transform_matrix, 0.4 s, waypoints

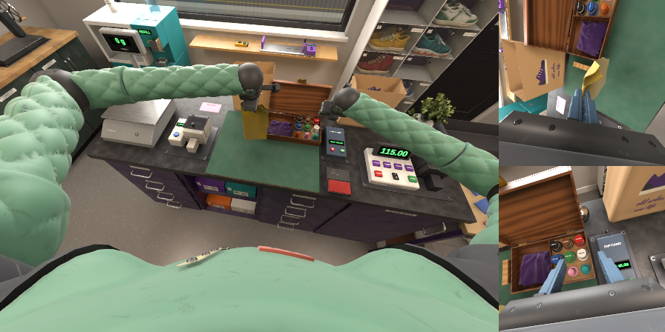R 791 -373 1075, 56 -11 -82, -20 -98 0, 59. L 746 -24 1169, 49 -10 -87, -85 17 -50, 3. Base. Head 0 58. Camera 135 -4 1680, 52 0 -85, 0 -100 0
right matrix: 0.805 -0.198 0.560 0.791 -0.164 -0.980 -0.110 -0.373 0.571 -0.004 -0.821 1.075; gripper: 0.059
left matrix: -0.200 -0.848 0.491 0.746 -0.980 0.173 -0.101 -0.024 0.001 -0.501 -0.865 1.169; gripper: 0.003
base: 0.000 0.000 0.000
head: -0.002 1.010

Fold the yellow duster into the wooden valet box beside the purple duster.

right matrix: 0.805 -0.197 0.560 0.791 -0.164 -0.980 -0.110 -0.373 0.571 -0.004 -0.821 1.075
left matrix: -0.194 -0.848 0.494 0.749 -0.981 0.168 -0.097 -0.087 -0.001 -0.503 -0.864 1.170; gripper: 0.002
